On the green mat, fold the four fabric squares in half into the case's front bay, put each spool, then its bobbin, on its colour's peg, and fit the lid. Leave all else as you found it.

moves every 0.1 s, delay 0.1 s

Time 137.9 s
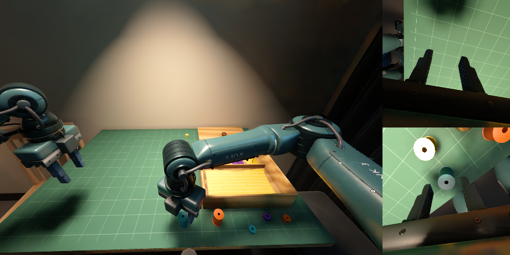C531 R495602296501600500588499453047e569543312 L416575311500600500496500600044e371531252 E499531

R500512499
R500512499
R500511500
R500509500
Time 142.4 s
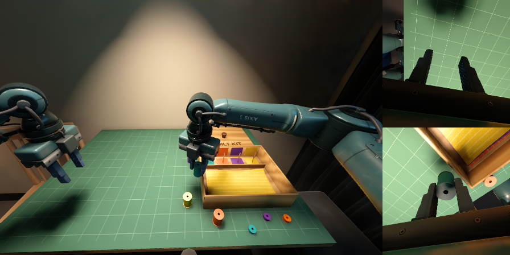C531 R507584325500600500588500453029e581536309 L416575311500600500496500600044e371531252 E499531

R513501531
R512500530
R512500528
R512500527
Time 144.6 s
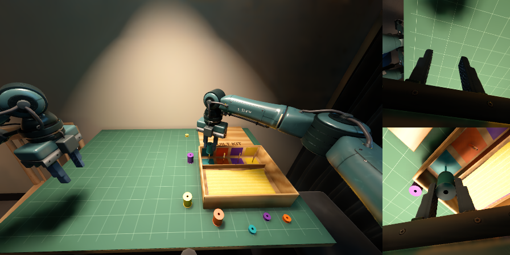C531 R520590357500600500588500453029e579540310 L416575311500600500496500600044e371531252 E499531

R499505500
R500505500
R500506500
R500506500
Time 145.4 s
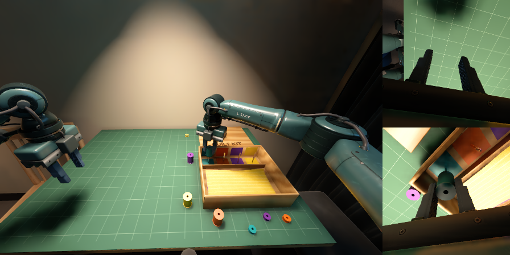C531 R520595357500600500588500453029e579542310 L416575311500600500496500600044e371531252 E499531

R500502500
R500502500
hold
hold
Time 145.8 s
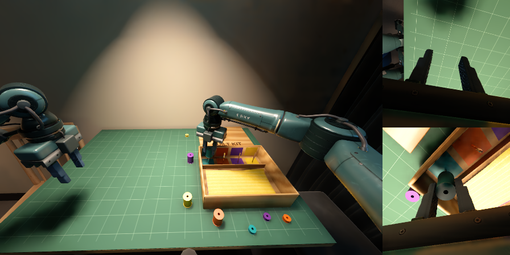C531 R520596357500600500588500453029e579543310 L416575311500600500496500600044e371531252 E499531

hold
R500501500
R500503501
R500505501
R500507500
R500509500
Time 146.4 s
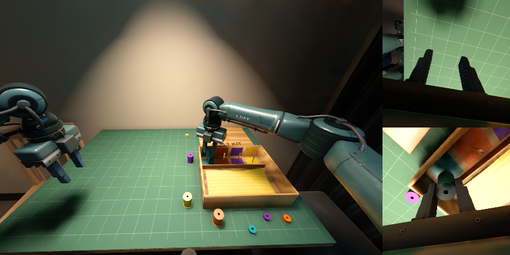C531 R520597357500600500588500453029e579544310 L416575311500600500496500600044e371531252 E499531

R500511500
R500512500
R500512500
R500511500
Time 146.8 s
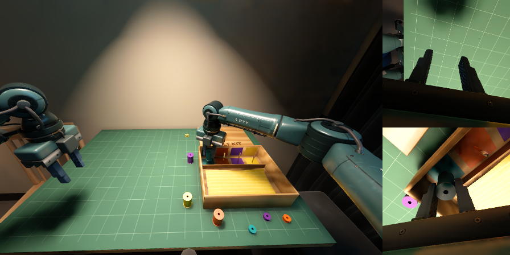C531 R520601357500600500588500453029e579545310 L416575311500600500496500600044e371531252 E499531

R500511501
R500510500
R500508500
R500506500
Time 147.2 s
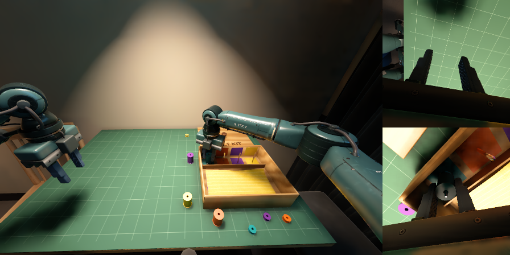C531 R519606357500600500588500453029e578548310 L416575311500600500496500600044e371531252 E499531

R500504500
hold
hold
R500501500500500500510
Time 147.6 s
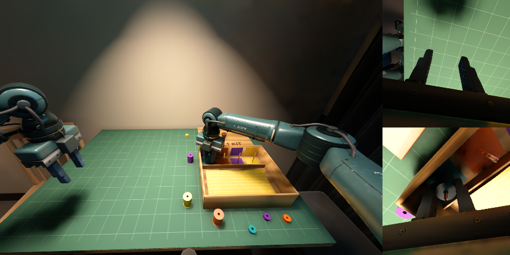C531 R520607357500600500588500453029e578548310 L416575311500600500496500600044e371531252 E499531

R500501500500500500508
hold
hold
R500498500
R500495500
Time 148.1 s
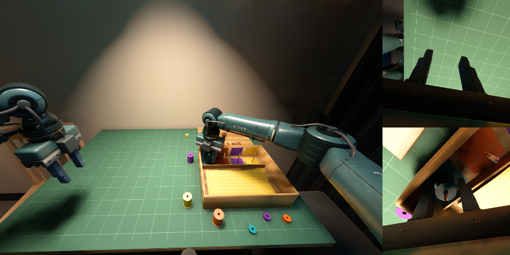C531 R520607357500600500588500453037e578548310 L416575311500600500496500600044e371531252 E499531

R500490500
R500486500
R500482501
R500478501
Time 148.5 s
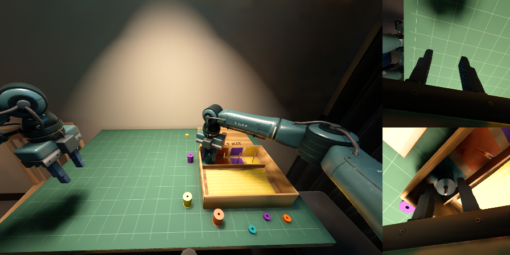C531 R520602357500600500588501453037e578546310 L416575311500600500496500600044e371531252 E499531

R500477500
R500478499
R502480495
R504483491
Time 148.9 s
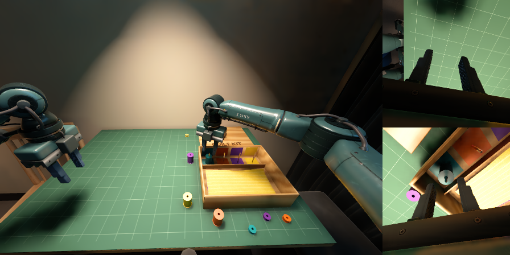C531 R520594357500600500588501453037e579543310 L416575311500600500496500600044e371531252 E499531

R506488485500500500497
R508494479
R510497474e520495493
R512498470
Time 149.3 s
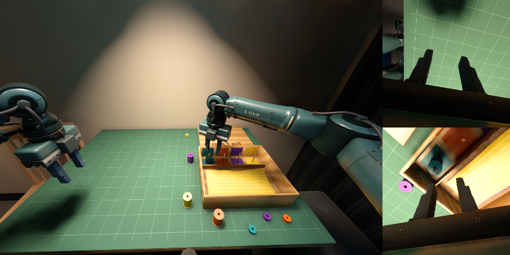C531 R522590350500600501588501453034e584540308 L416575311500600500496500600044e371531252 E499531

R513499466
R514500463
R515500460
R516500459
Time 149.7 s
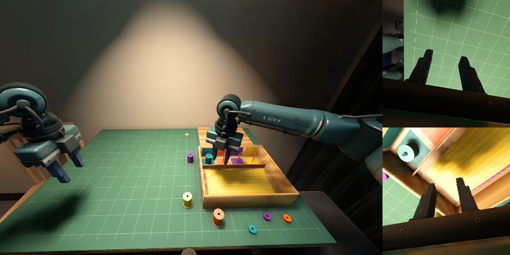C531 R528589335500600501588501453034e595539303 L416575311500600500496500600044e371531252 E499531

R516500458
R516500458
R516500458
R516500459
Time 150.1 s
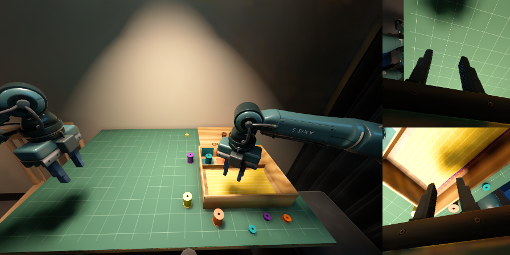C531 R536589316500600501588501453034e609539294 L416575311500600500496500600044e371531252 E499531

R515500461
R514500464e518497482
R512502468
R511505471
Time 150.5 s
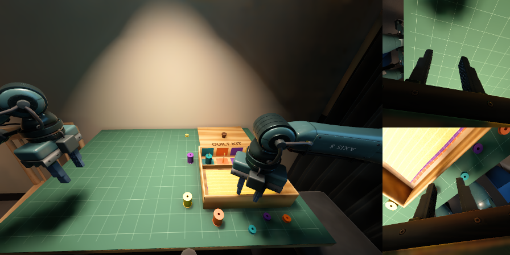C531 R542589302500600500588500453034e615540289 L416575311500600500496500600044e371532252 E499531

R509511476
R507516482
R505521487
R503523493
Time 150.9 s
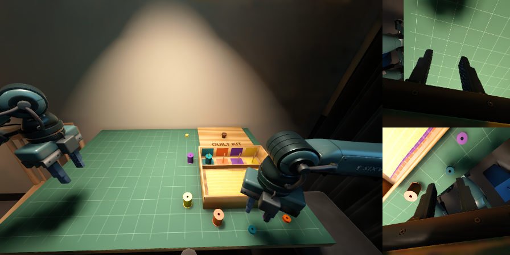C531 R546596293500600500588500453034e620543282 L416576311500600500496500600044e371532252 E499531

R501524497
R500522500
R500518500
R500513500
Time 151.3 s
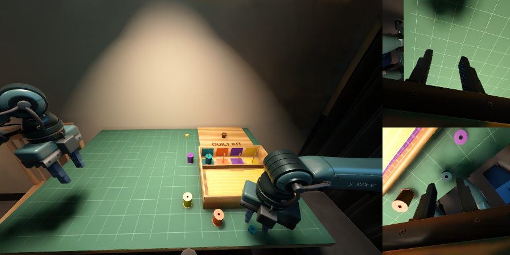C531 R546604292500600500588500453034e621546282 L416576311500600500496500600044e371532252 E499531

R500508500
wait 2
R500500500
hold
R500501500
R500502500
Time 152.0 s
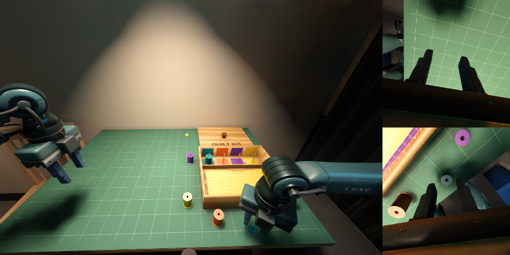C531 R546607292500600500588500453034e621548282 L416576311500600500496500600044e371532252 E499531

R500505500
R500507500
R500509500
R500510500
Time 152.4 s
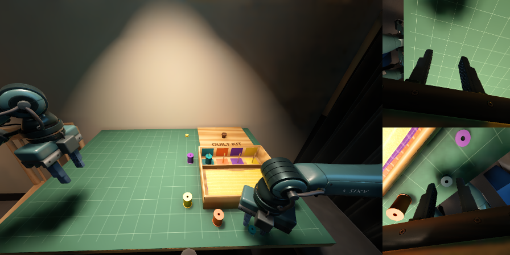C531 R546609292500600500588500453034e621549282 L416576311500600500496500600044e371532252 E499531

R500510500
R500509500
R500508500
R500506500e499500501
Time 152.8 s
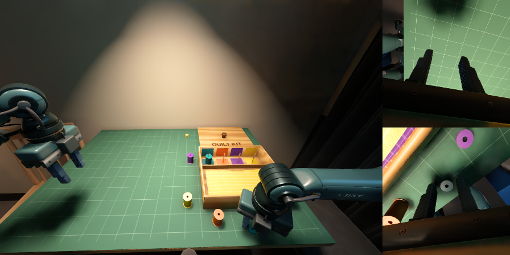C531 R546613292500600500588500453034e620551282 L416576311500600500496500600044e371532252 E499531

R500503500e499499501
Re499497501
R500500500
hold
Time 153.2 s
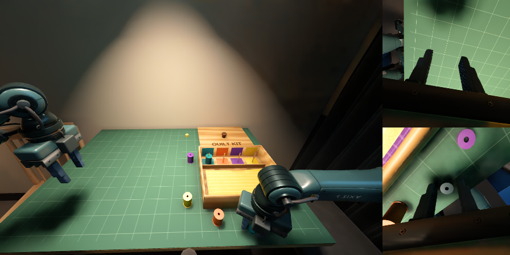C531 R546614292500600500588500453034e620550282 L416575311500600500496500600044e371531252 E499531

R500500500500500500497
R500500500
R500500500500500500497
hold
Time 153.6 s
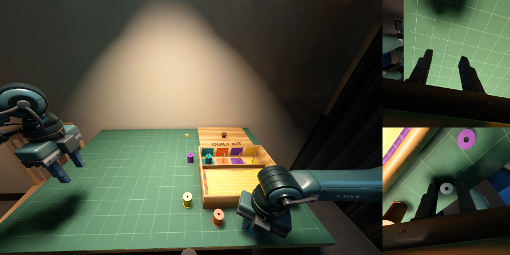C531 R546614292500600500588500453028e620550282 L416575311500600500496500600044e371531252 E499531

R500500500500500500497
hold
R500500500500500500497
hold
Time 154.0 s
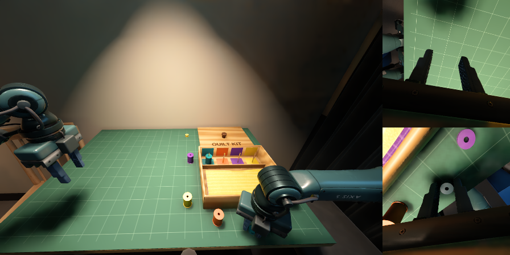C531 R546614292500600500588500453025e620550282 L416575311500600500496500600044e371531252 E499531

R500500500500500500497
hold
R500500500500500500497
hold
R500500500500500500497
hold
R500500500500500500497
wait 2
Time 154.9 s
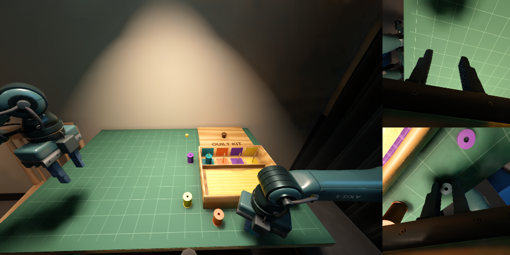C531 R546614292500600500588500453019e620550282 L416575311500600500496500600044e371531252 E499531

R500497500
R500493500
R500488500
R500484500
R500479500
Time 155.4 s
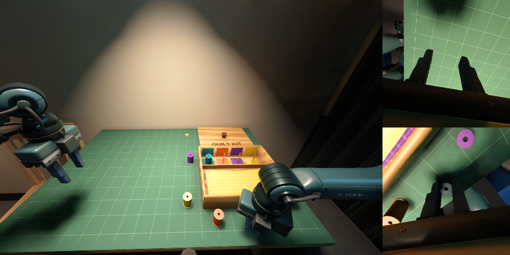C531 R546611292500600500588500453019e620549282 L416575311500600500496500600044e371531252 E499531

R500476500
R500474500
R500474501
R499475503
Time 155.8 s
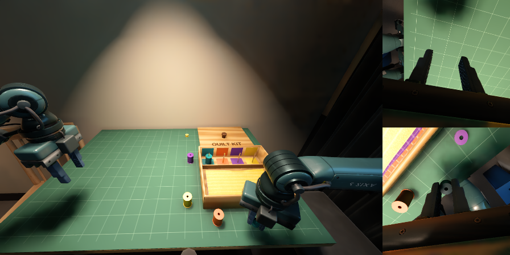C531 R546602292500600500588500453019e621545282 L416575311500600500496500600044e371531252 E499531

R497477507
R495481513
R493486518
R491491524
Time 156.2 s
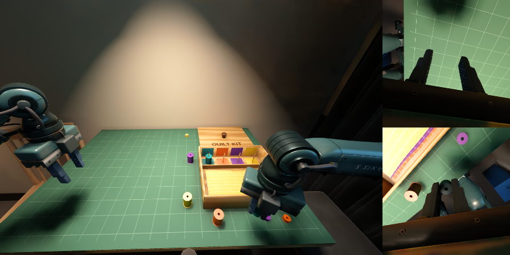C531 R545592295500600500589500453019e619541284 L416575311500600500496500600044e371531252 E499531

R489496528
R488499533
R487501536e483497517
R485501538
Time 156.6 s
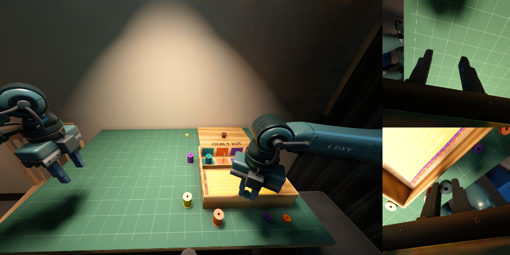C531 R540590308500600500588500453019e612540292 L416575311500600500496500600044e371531252 E499531

R484500540
R484500542
R484501542
R484501542
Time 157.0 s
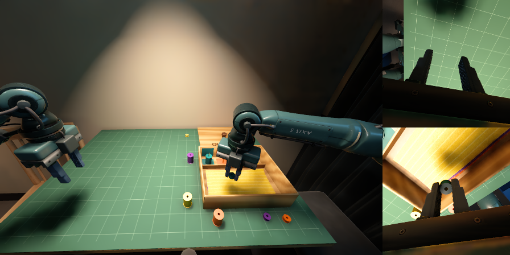C531 R534590323500600499589500453019e604540298 L416575311500600500496500600044e371531252 E499531

R484501541
R485500539
R486501538
R487502535
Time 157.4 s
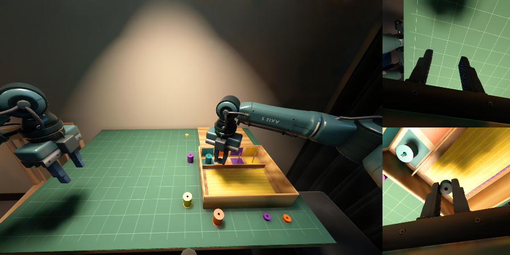C531 R527590340500600499588500453019e593540304 L416575311500600500496500600044e371531252 E499531

R489504531
R491506526
R492509521
R494510515500500500500
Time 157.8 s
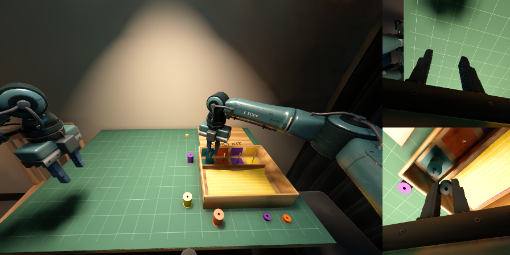C531 R522591353500600500589500453019e583541308 L416575311500600500496500600044e371531252 E499531

R496509510
R499507505
R499505502
R500502500
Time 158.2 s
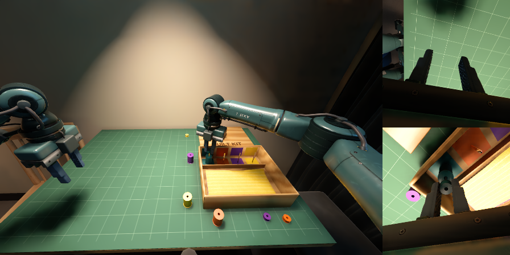C531 R520595357500600499589500454019e578542310 L416575311500600500496500600044e371531252 E499531

hold
hold
hold
R500501500
hold
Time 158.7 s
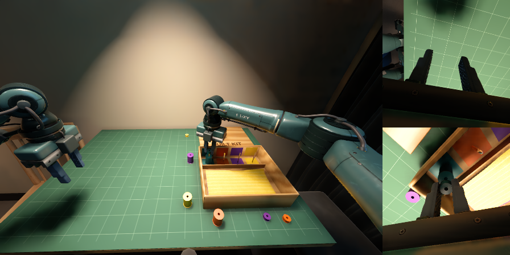C531 R520596357500600500588500453019e578543310 L416575311500600500496500600044e371531252 E499531

R500503500
R500504500
R500505500
R500505500
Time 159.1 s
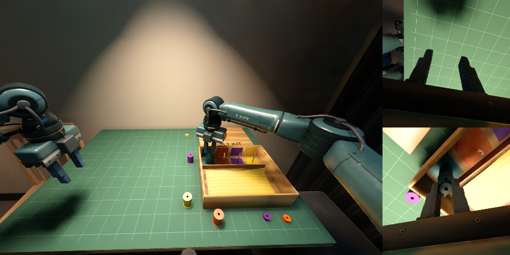C531 R520597357500600500588500453019e578543310 L416575311500600500496500600044e371531252 E499531

R500505500
R500506500
R500506501
R500505500
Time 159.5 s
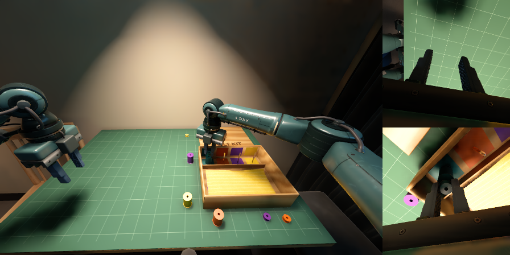C531 R520599357500600500588500453019e578545310 L416575311500600500496500600044e371531252 E499531

R500504500
R500504500
R501503500
R500502500
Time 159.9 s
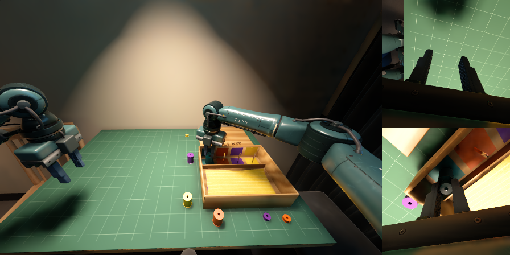C531 R520601357500600500588500453019e578545310 L416575311500600500496500600044e371531252 E499531

hold
hold
hold
R500500500500500500511
hold
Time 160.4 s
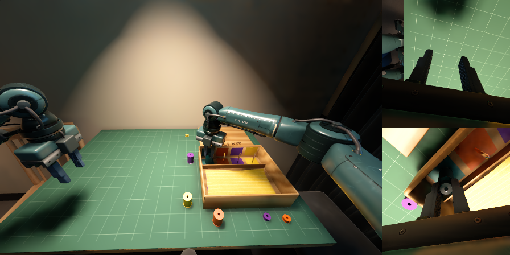C531 R520601357500600500588500453019e578545310 L416575311500600500496500600044e371531252 E499531

hold
hold
R500499500
R500496500
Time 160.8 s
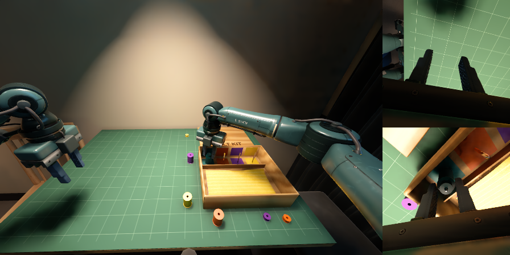C531 R520601357500600500588500453030e578545310 L416575311500600500496500600044e371531252 E499531

R500491500
R500487500
R500484500
R500482499
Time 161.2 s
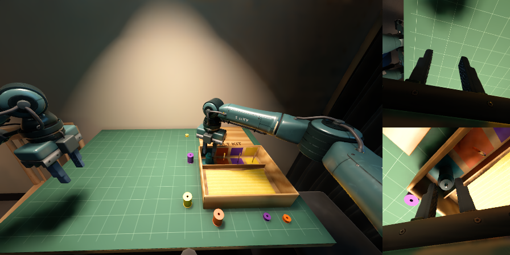C531 R520596357500600500588500453030e578543310 L416575311500600500496500600044e371531252 E499531

R500483495
R500485490500499500500
R500489484500498500514
R501493478500497500500
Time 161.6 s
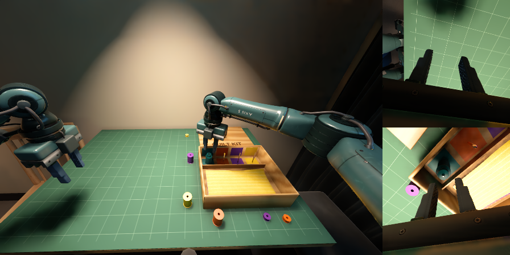C531 R520591355500600500589500454030e579541309 L416575311500600500496500600044e371531252 E499531

R501497472500497500500
R500499467500497500500
R500500464500496500500
R500500461499496500500e516495493
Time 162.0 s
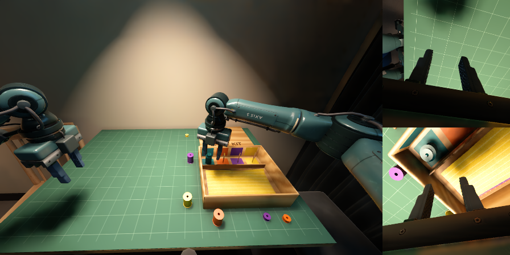C531 R520590342500600501591500458044e586540307 L416575311500600500496500600044e371531252 E499531

R501499459499496500500e515495493
R500499458500496500500
R500500457500496500500
R500500458499496500500
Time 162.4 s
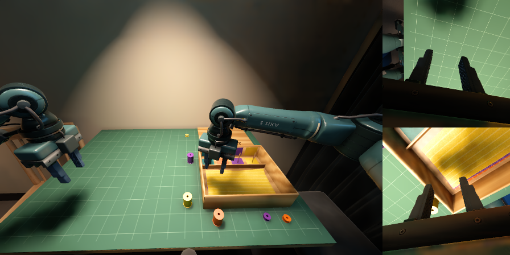C531 R521589325500600501593500464044e593539304 L416575311500600500496500600044e371531252 E499531

R500500460499496500500
R500500462499496500500
R500500466500496500500
R500500469500497500500
